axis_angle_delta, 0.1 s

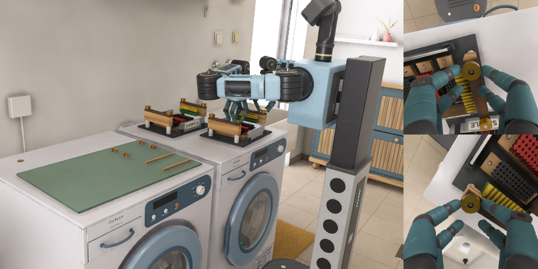R 404 -247 966, 0 0 -100, 78 63 -1, 28, tips 19 -21 131, 19 23 131, -19 20 131, -19 -20 131. L 395 21 966, 0 0 -100, 19 98 0, 28, tips 18 22 131, 19 -22 131, -19 -20 131, -19 20 131. Base. Camera -478 1460 1420, 56 -77 -30, -80 -60 6

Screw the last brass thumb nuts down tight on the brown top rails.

right position: -0.7 1.0 -0.1; gripper: 2.4; thumb: 0.0 0.1 0.0; index: 0.0 -0.4 0.0; middle: 0.0 -0.1 0.0; ring: 0.0 0.2 0.0
left position: -1.1 0.3 0.0; gripper: 2.3; thumb: 0.0 -0.2 0.0; index: 0.0 0.1 0.0; middle: 0.0 -0.1 0.0; ring: 0.0 0.1 0.0
